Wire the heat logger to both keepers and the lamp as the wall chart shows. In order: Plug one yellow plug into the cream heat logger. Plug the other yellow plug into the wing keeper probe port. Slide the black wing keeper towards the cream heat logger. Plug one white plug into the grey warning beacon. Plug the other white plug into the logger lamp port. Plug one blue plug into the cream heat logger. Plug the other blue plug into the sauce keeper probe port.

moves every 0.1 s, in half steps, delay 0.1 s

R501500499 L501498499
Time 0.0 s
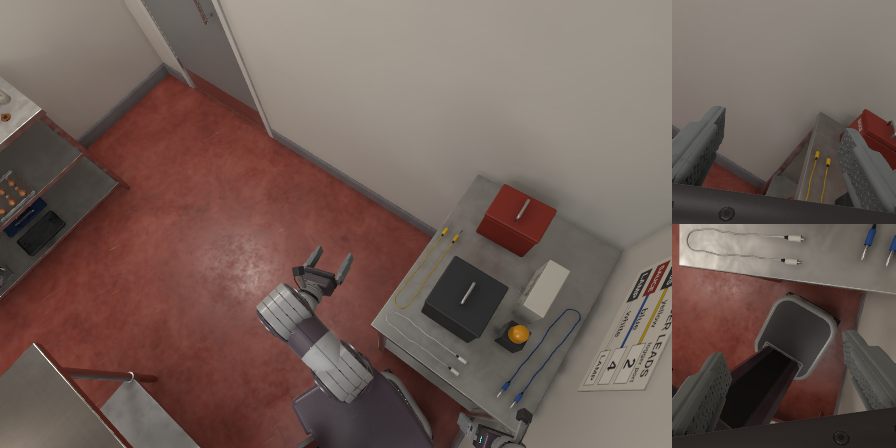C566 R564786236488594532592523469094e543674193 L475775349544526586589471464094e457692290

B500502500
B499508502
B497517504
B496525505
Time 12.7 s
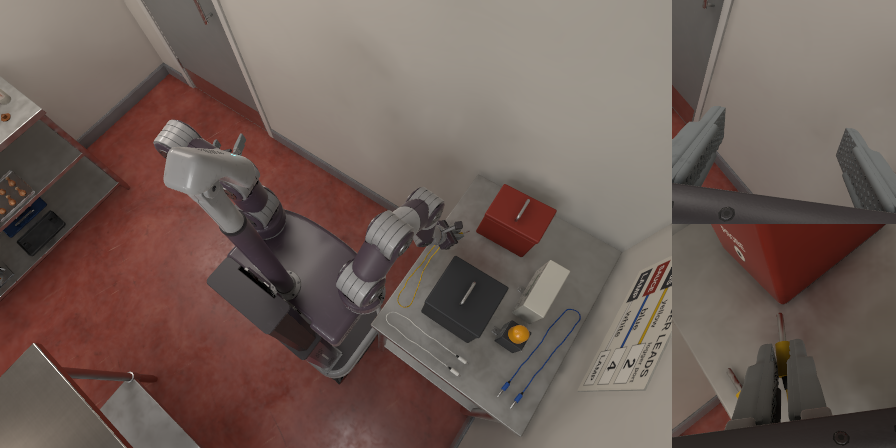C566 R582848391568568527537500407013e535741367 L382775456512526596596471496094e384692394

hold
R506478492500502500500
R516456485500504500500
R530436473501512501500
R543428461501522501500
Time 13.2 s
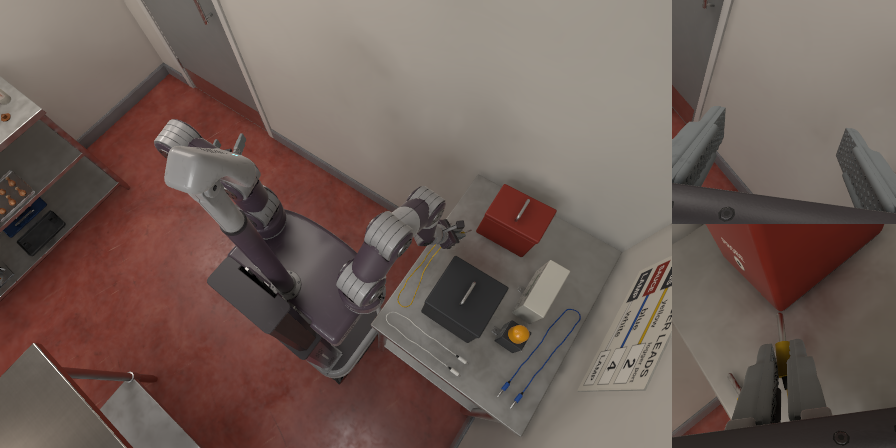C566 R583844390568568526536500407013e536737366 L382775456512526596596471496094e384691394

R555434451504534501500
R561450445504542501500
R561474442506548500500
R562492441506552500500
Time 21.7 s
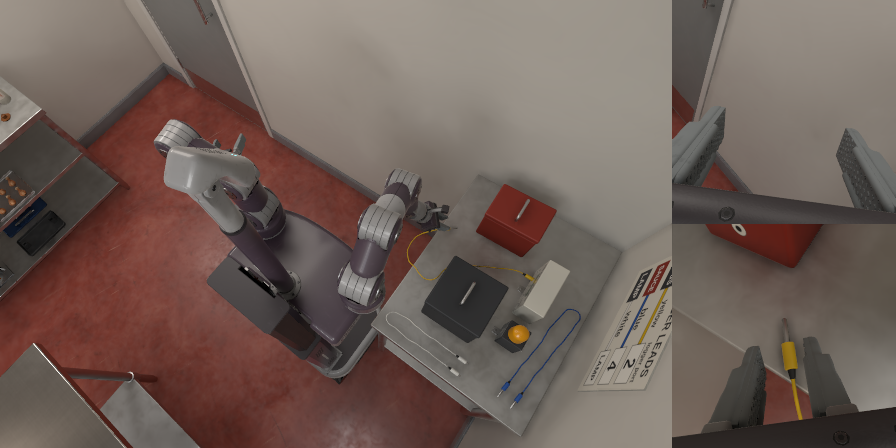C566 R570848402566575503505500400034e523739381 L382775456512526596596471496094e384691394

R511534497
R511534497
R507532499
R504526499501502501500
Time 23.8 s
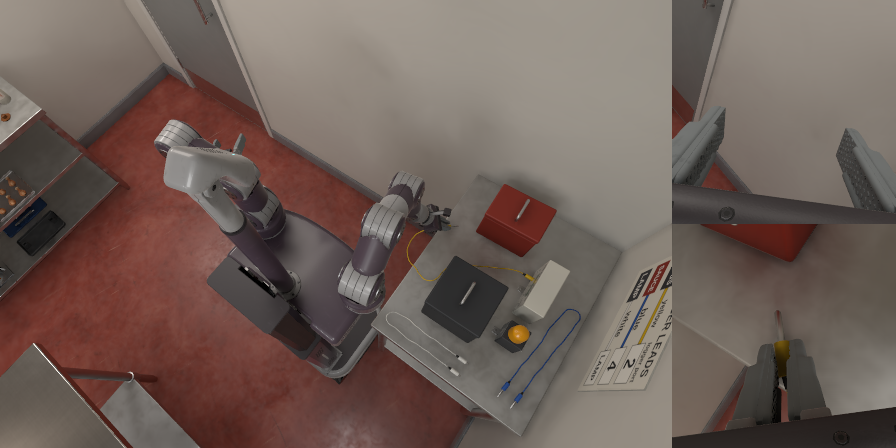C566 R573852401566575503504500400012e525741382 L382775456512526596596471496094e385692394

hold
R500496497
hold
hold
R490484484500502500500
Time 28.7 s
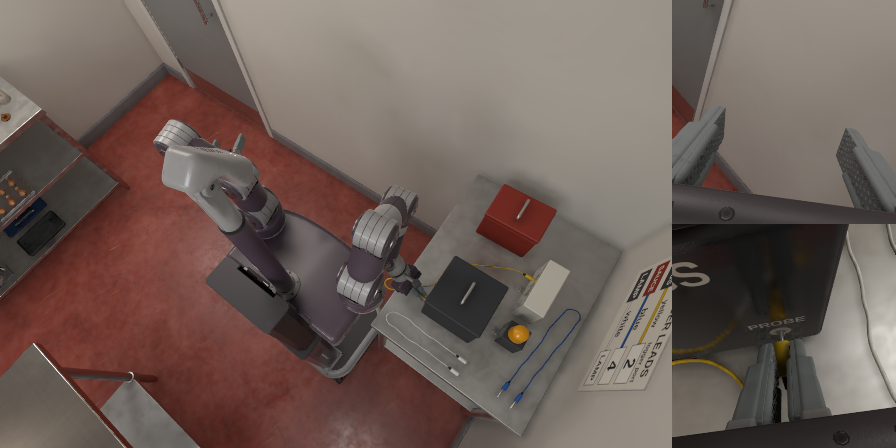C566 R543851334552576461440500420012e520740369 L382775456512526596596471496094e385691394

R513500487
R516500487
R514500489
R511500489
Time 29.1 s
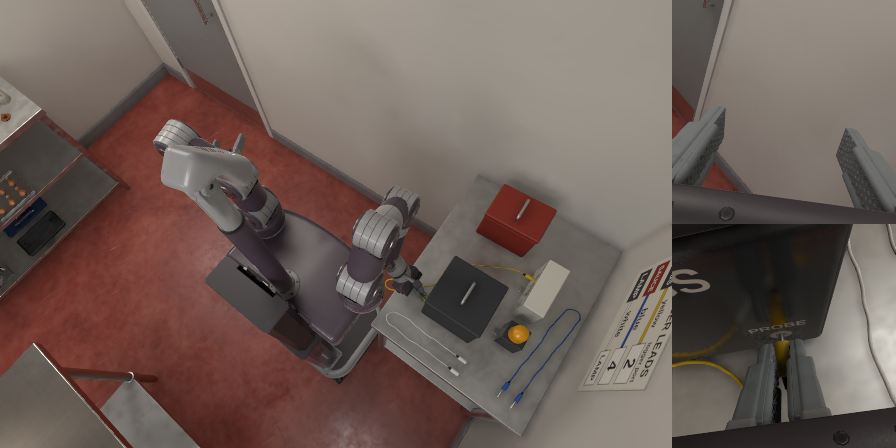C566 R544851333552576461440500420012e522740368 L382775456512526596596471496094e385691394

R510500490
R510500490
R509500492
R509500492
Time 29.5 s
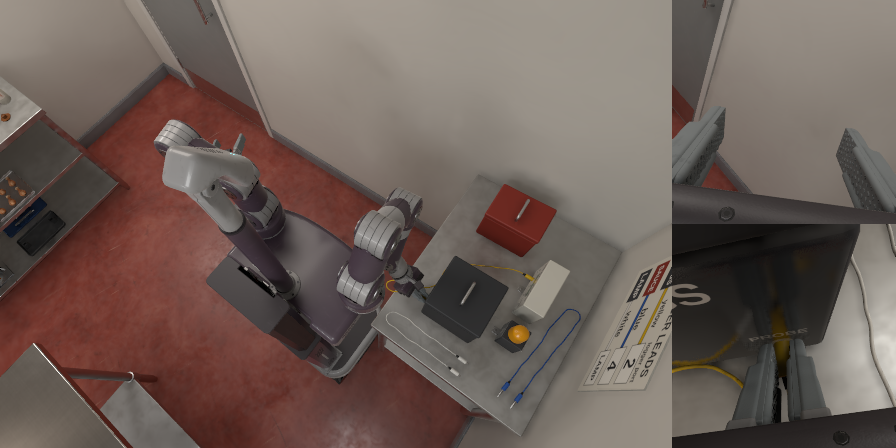C566 R545851332552576461440500420012e523740367 L382775456512526596596471496094e385691394

hold
hold
R507500493499500499500
hold
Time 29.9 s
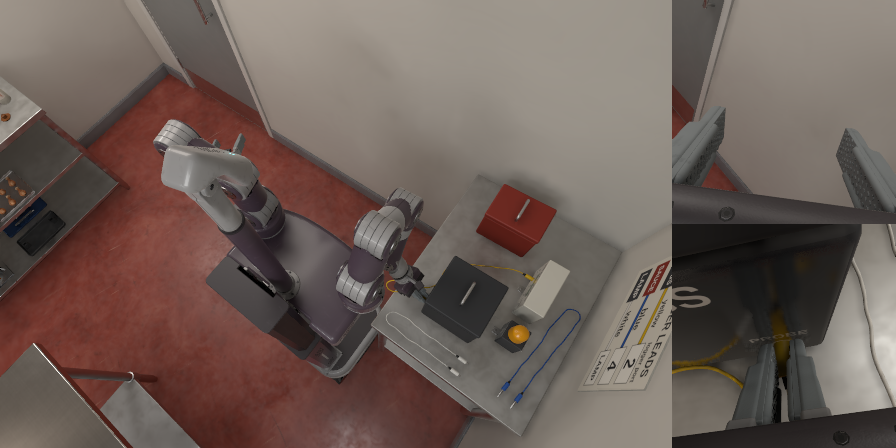C566 R545851332552576461440500420012e523740367 L382775456512526596596471496094e385691394

R504500496
R501502499
R499502499
R497500500
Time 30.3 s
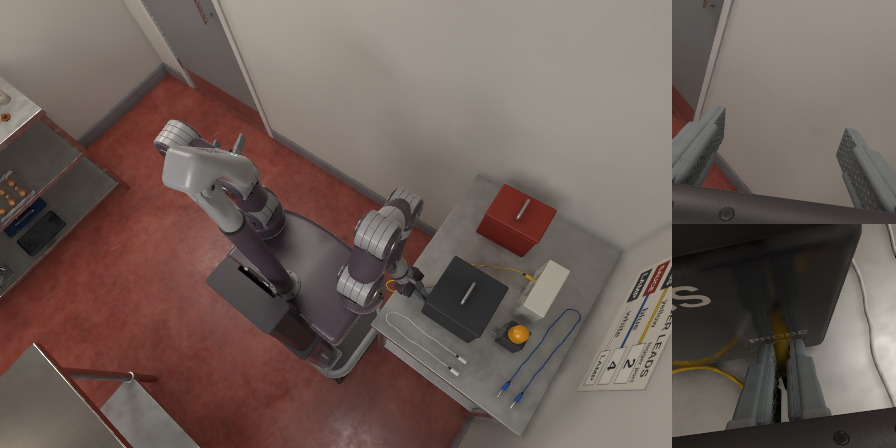C566 R545851332553575461440500420012e522741368 L382774456512526596596471496094e385691394

R497500500
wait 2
R499500499
R500500497500500503511
hold
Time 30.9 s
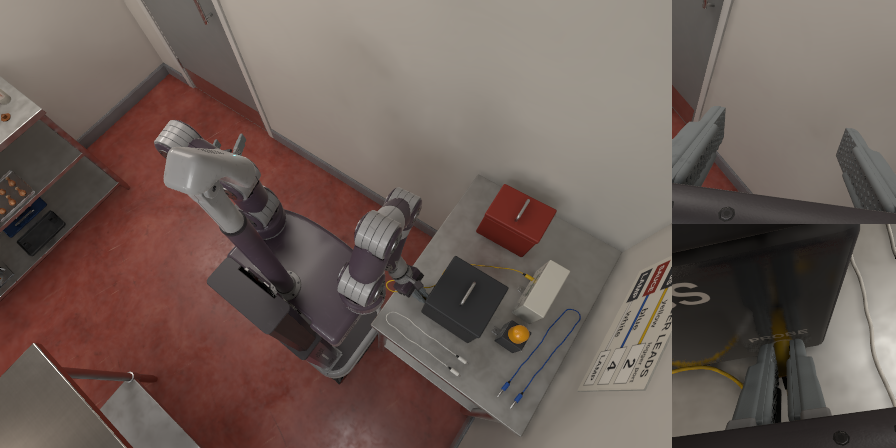C566 R545851332553575461440500420012e522741368 L382775456512526596596471496094e385692394

hold
hold
R500498500
R497492503
R491482506
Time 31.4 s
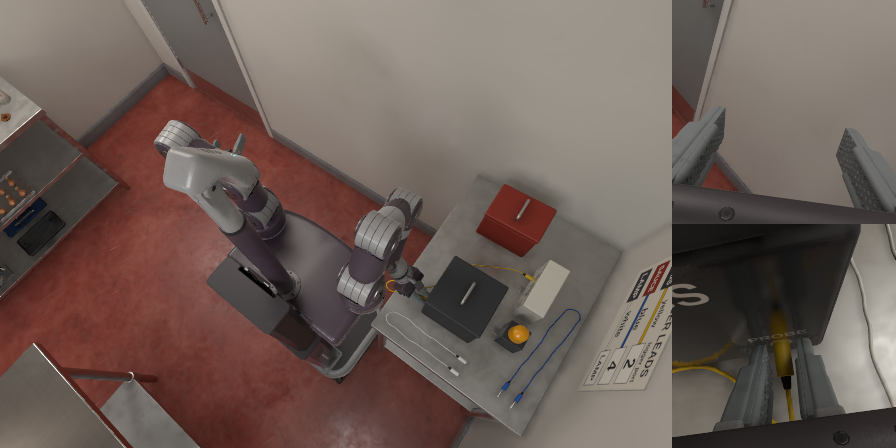C566 R545851332552576461440500420023e522741368 L382775456512526596596471496094e385692394

R483470511
R479456515500500500507
R486438511
R497420503500500500508
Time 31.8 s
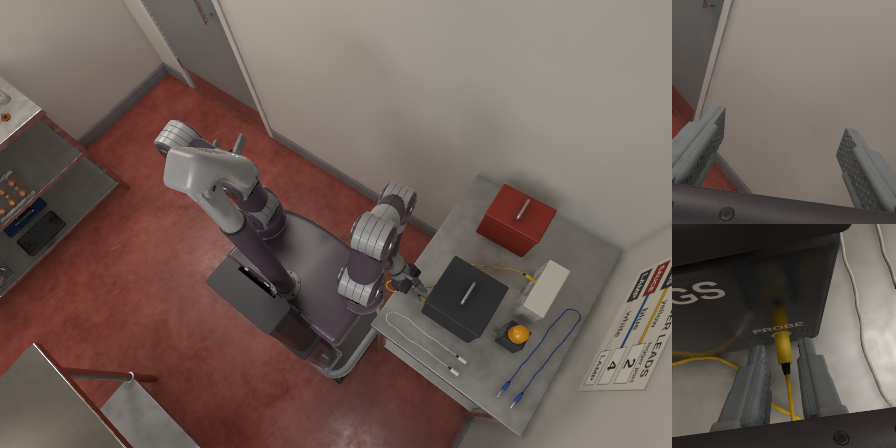C566 R541845334552576461440500420030e517734370 L382775456512526596596471496094e385692394

R504404499
R510394496500502500508
R528396489503502506500
R551408478507500510507
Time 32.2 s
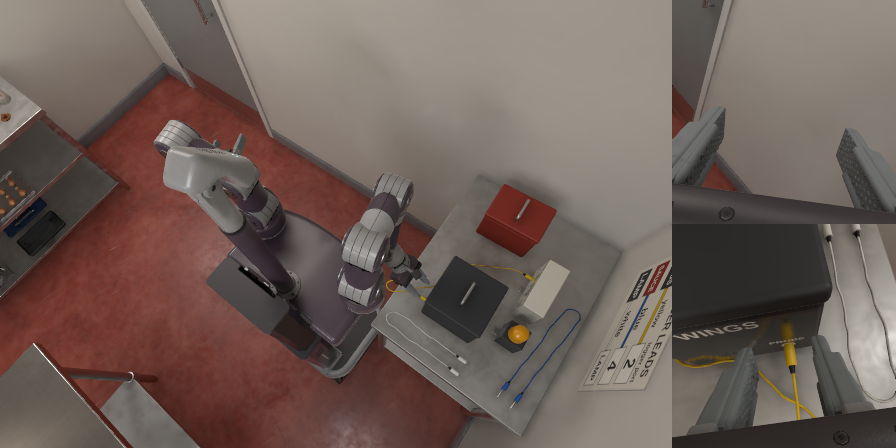C566 R542823335552577462441500420046e516708361 L382775456512526596596471496094e385692394

R571430466513500518500
R584450462517500523508
R588462461520502528500
R586468462520500528500
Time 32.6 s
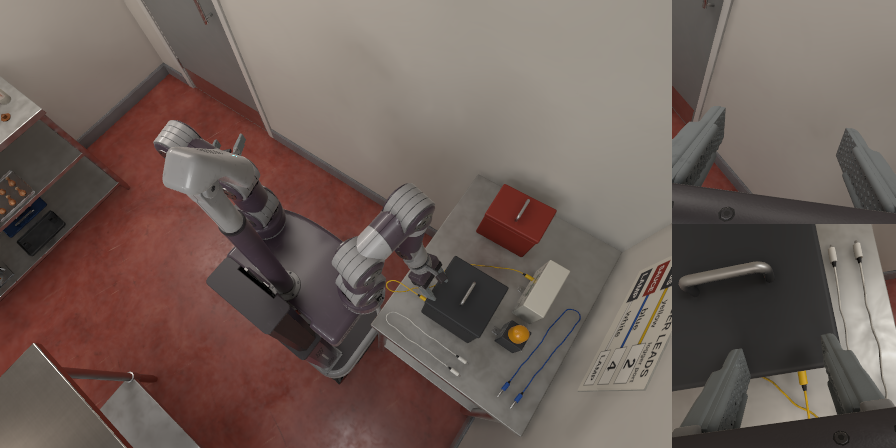C566 R556810328540587471441500420061e525690337 L382774455512526596596471496094e384692394

R571476469518500524500
R554486478514500517500
R543492483511500514500
R540492483510500513500
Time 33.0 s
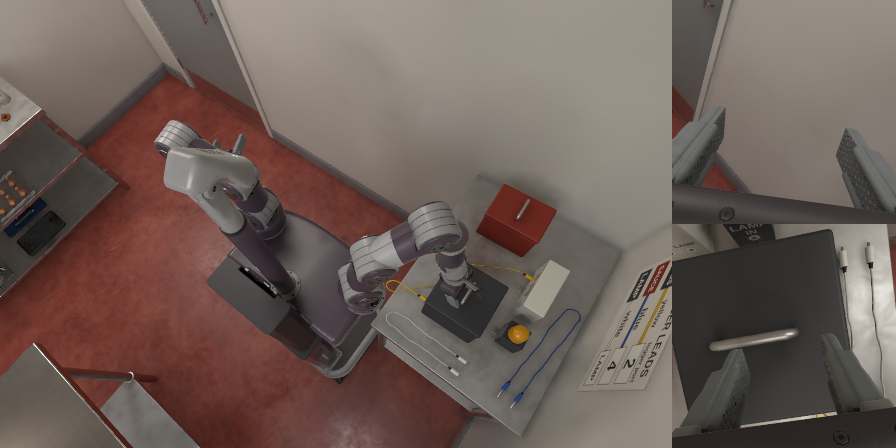C566 R569806322524595482441500420061e536685328 L382774455512526596596471496094e384692394

R541494482510500513500
R541498482508500511500
R540502483510500510500
R538502485510498513500
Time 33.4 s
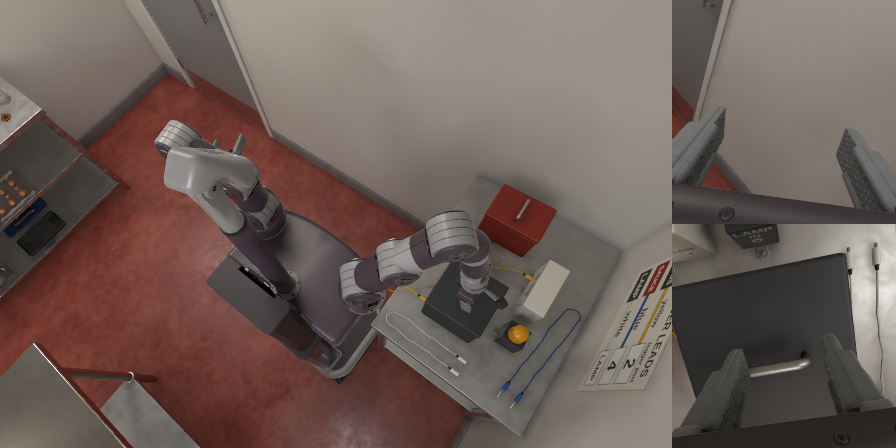C566 R577806318514598488440499420061e542686323 L383774455512526596596471496094e385692394

R537504486511498514500
R548508480513500516500
R565512472515500518500
R571514469515498518500
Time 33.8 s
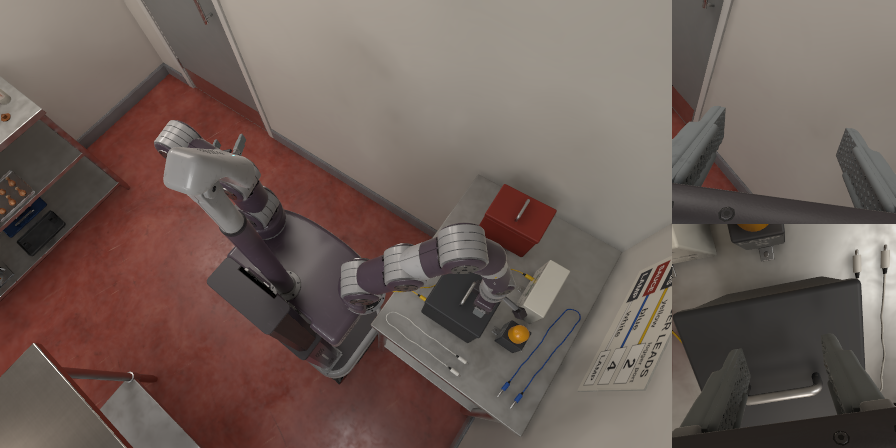C566 R585807315505600496441499419061e546690319 L382774455512526596596471496094e385692394

R565514472513498516500
R550514476507500510500
R535512482
R520508489
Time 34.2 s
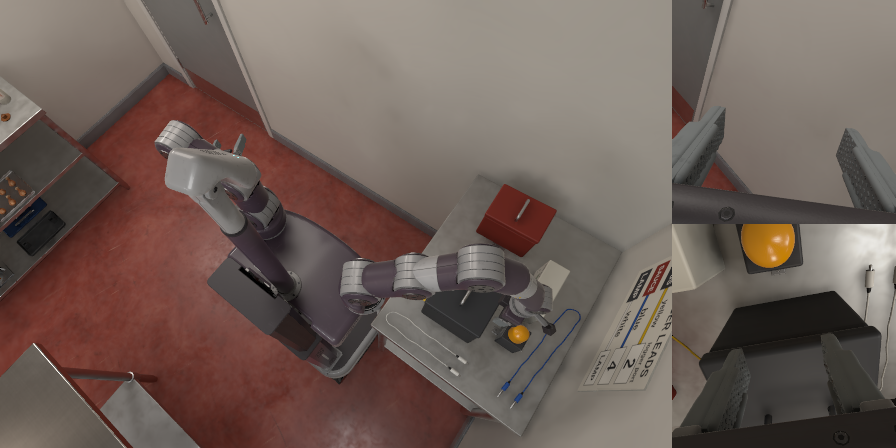C566 R598810309493600505441500419061e556702312 L383774455512526596596471496094e385692394

R506502497501500499500
hold
hold
R500498500
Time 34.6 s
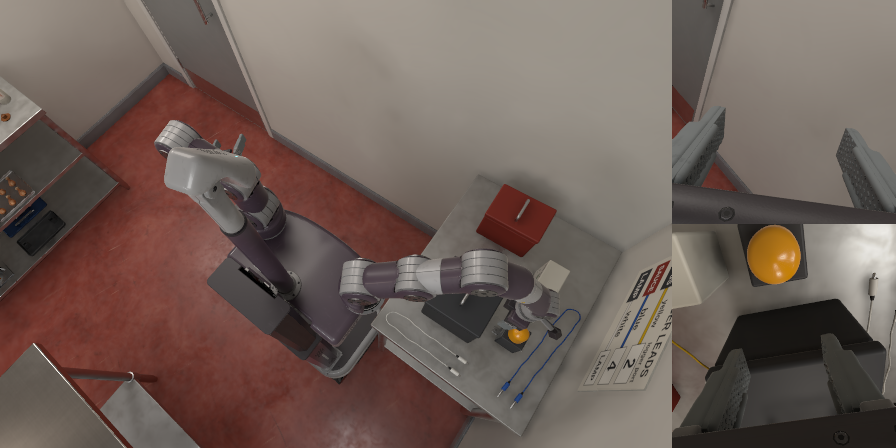C566 R601811308493600506441500419061e558704311 L383774455512526596596471496094e385692394

hold
R499504501
R496518501
R496534501500500503500
R496548501503500506500
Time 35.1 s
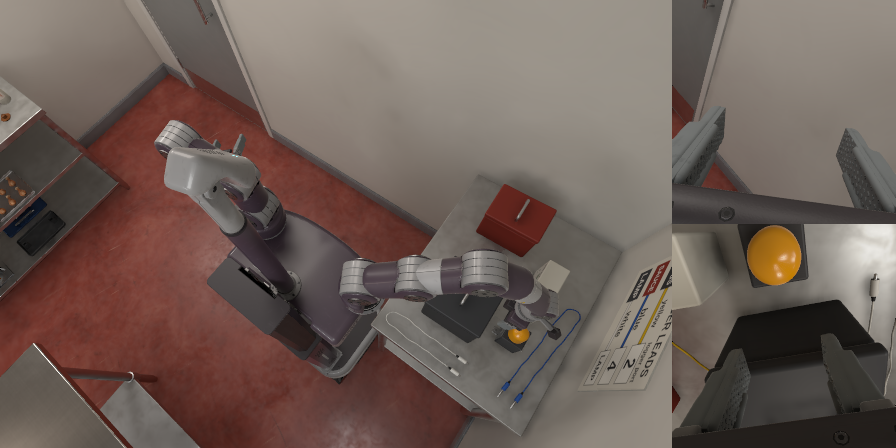C566 R600814308493600506441500419061e559706311 L382774455512526596596471496094e385692394

R494556503506500506500
R493560501506500506500
R493558501504500504500
R493556501
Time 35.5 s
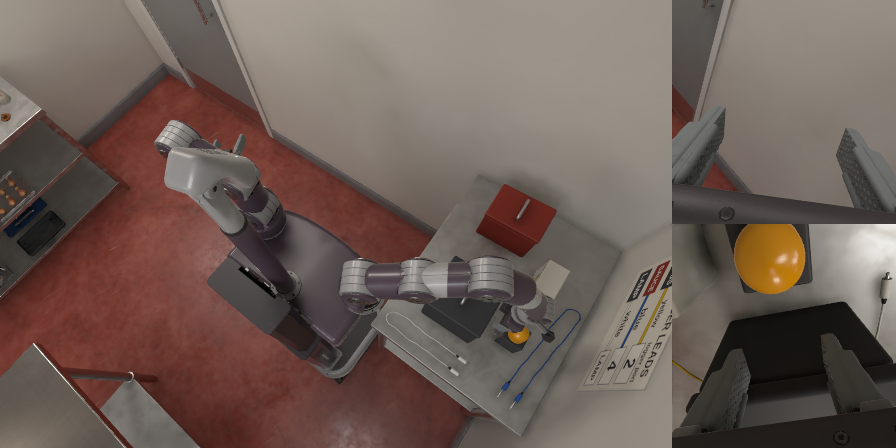C566 R600824308488599509441500419061e563714310 L383774455512526596596471496094e385692394

R494552503
R494544503
R491534506
R489522508
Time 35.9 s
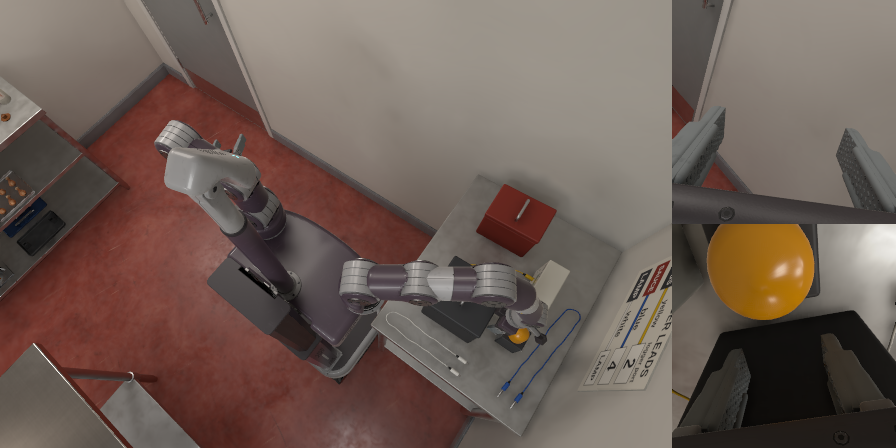C566 R599836309487599510441500419061e567723309 L383774455512526596596471496094e385692394

R484508510
R484500510
R483498511
R479500515
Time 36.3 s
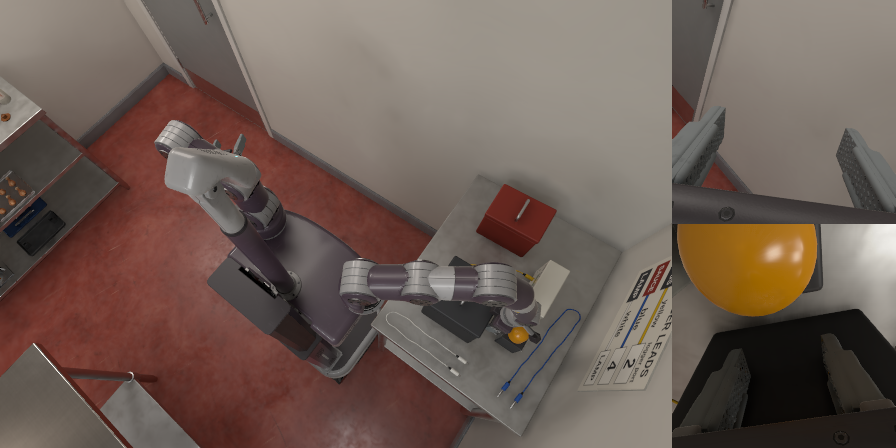C566 R597838310488599509441500419061e567723310 L383774455512526596596471496094e385692394

R469500520
R460498525
R456498527
R460498525
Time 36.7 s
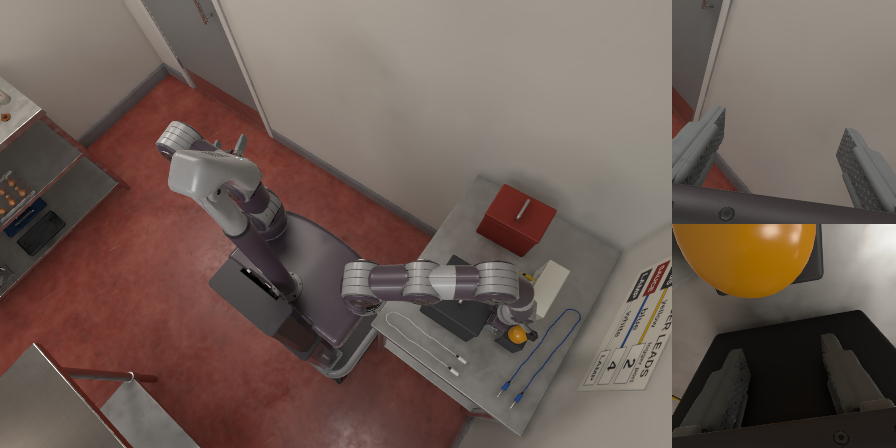C566 R594838313490599509441501419061e566720312 L383774455512526596596471496094e384692395

R465500521
R467502518
R472502517
R472500517
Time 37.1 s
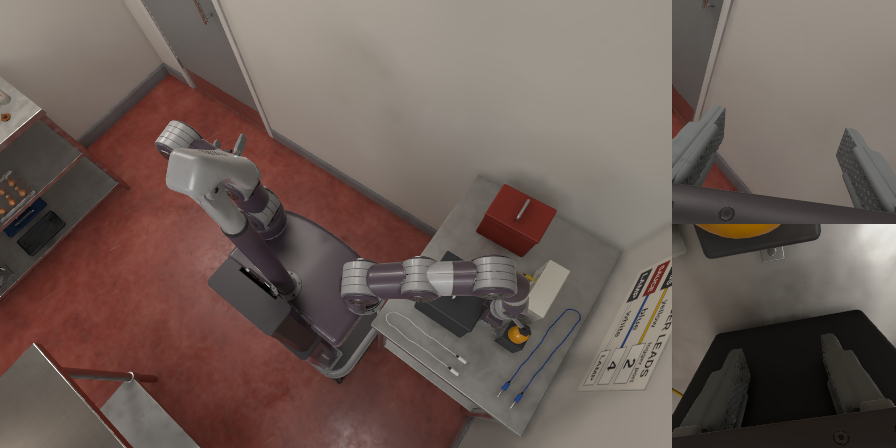C566 R591838315490599509441501419061e566719313 L383774455512526596596471496094e384692394

R473498515
hold
hold
hold
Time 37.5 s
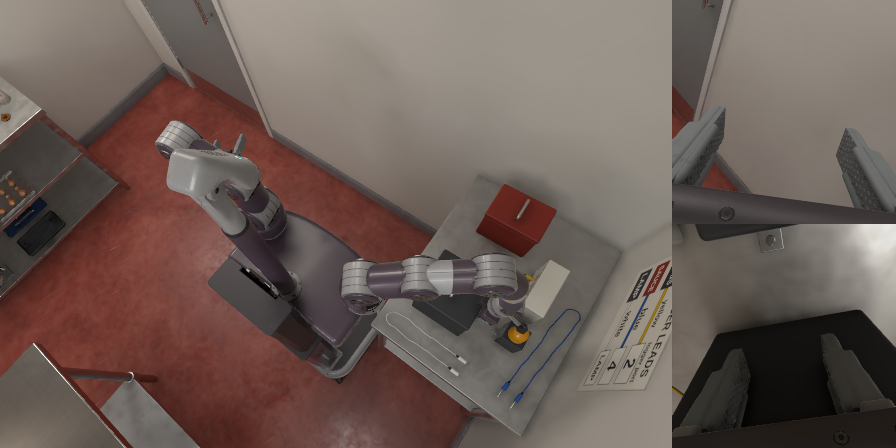C566 R589838316490599508441501419061e566718314 L383774455512526596596471496094e384692395

R490502501
R497500494
R507492490
R514480489
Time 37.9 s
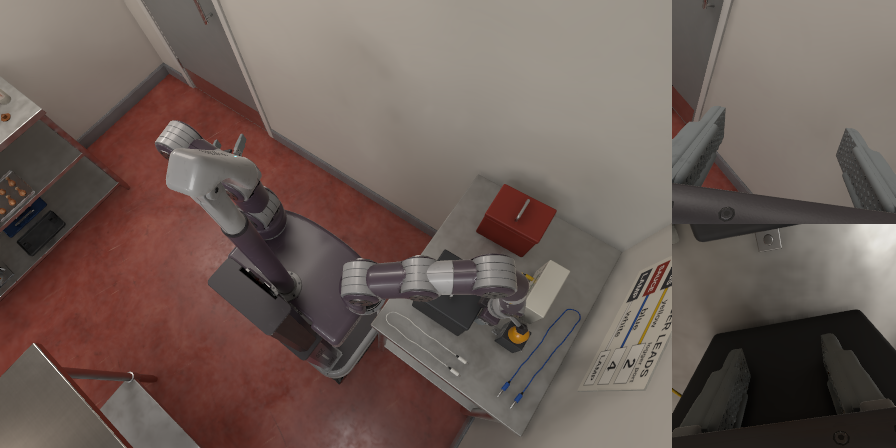C566 R589838316488599509441500419061e566719313 L382774455512526596596471496094e384692394

R514468489
R510458487500500500490
R497472477499500499500
R482494462497500497491
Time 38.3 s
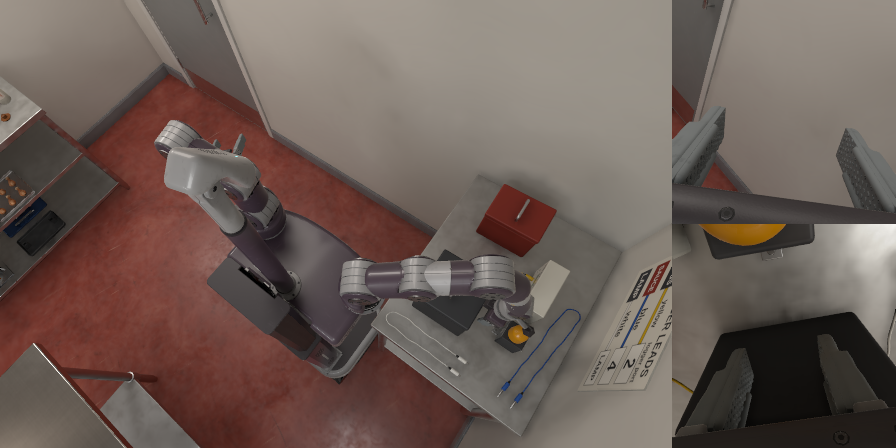C566 R592832313488599509441500419051e564715311 L383774455512526596596471496094e385692394

R466512440494502494500
R458516421492502489491
R452518406489502486500
R450520404487502484500
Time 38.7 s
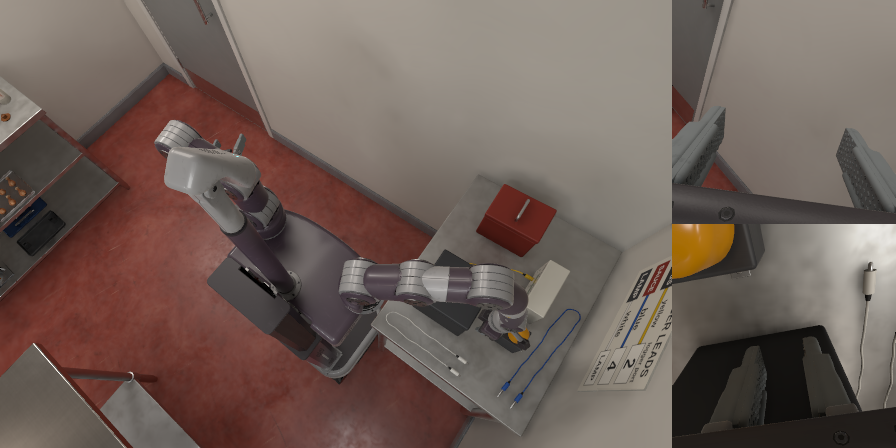C566 R585834299494600505440501420033e561713301 L383774455512526596596471496094e385692394

R454528411489502486500
R459538425490502487500
R471550448493502493500
R483554469
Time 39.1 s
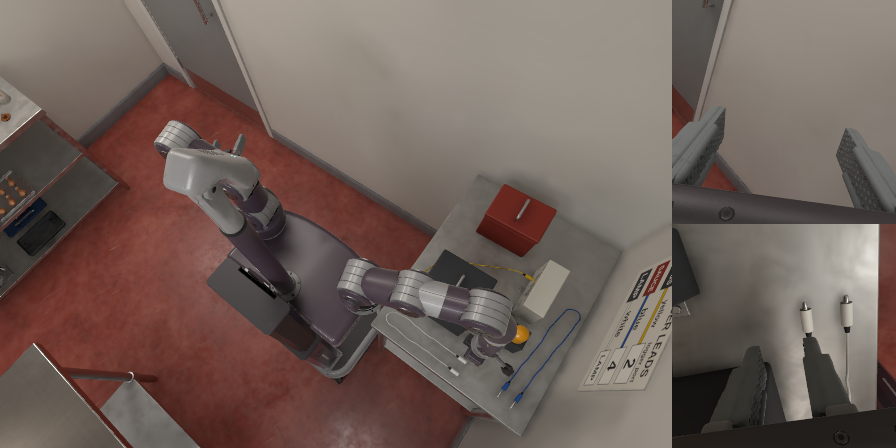C566 R576841282503600499439501421033e559718289 L382774455512526596596471496094e385692394

R494550486
R500536494499500499500
R501518499
R500504500
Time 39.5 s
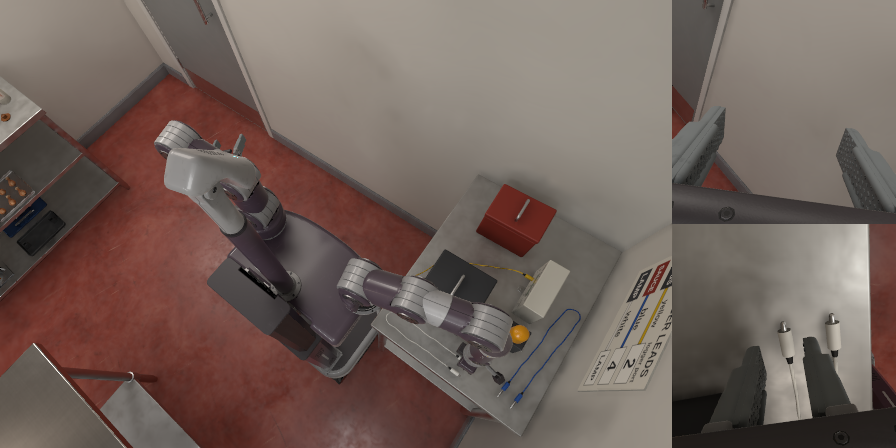C566 R575850279504600498439500421033e560725286 L383774455512526596596471496094e385692394

hold
hold
R497510503
R493522504
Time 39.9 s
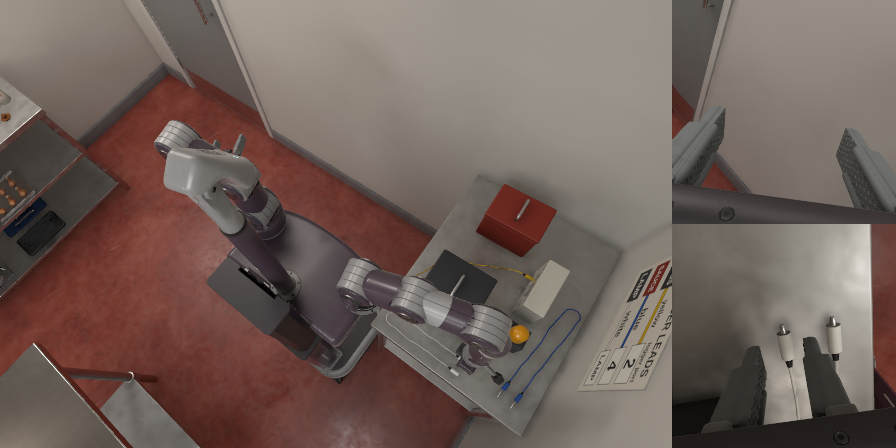C566 R575851279504600498439501421033e560726286 L382774455512526596596471496094e385692394

R490530507497500500500
R490530507497502500500
R491528506
R494524506
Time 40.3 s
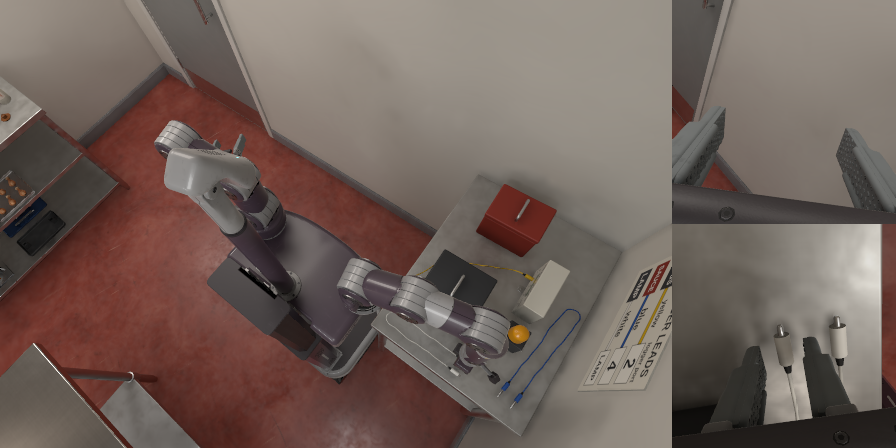C566 R573857280504600498439501421033e560731286 L383774455512526596596471496094e385692394

R497518503
R499512501
Re476512518
Re473508518
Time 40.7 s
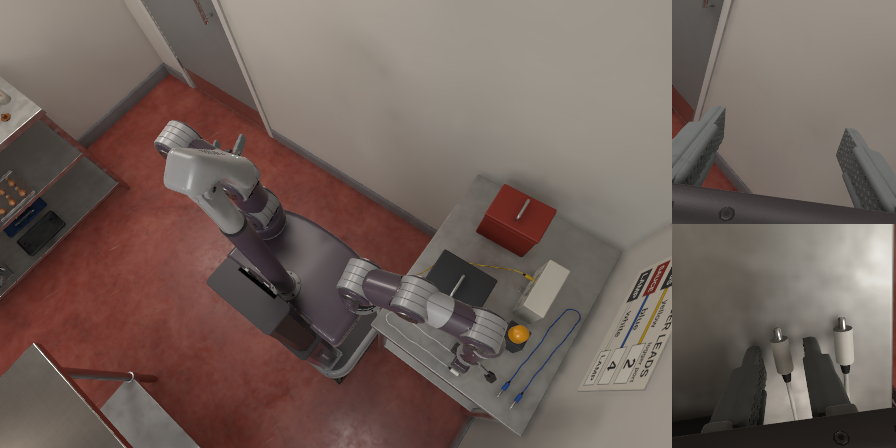C566 R573861280505600497438501421033e561735286 L382774455512526596596471496094e385692394

Re472506520
R500498500497500500467e472506520
Re472506520
Re472506520
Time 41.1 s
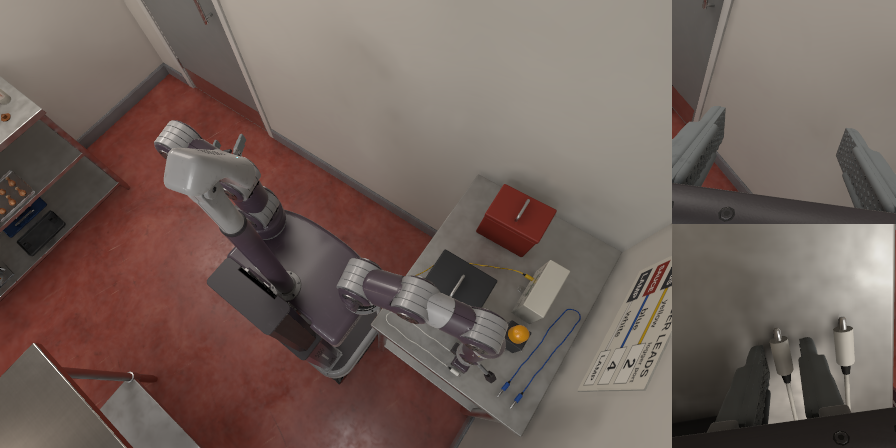C566 R573861280505600497438501421014e561735286 L382774455512526596596471496094e385692394

Re472506520
R500496500
R500488500
R499476501
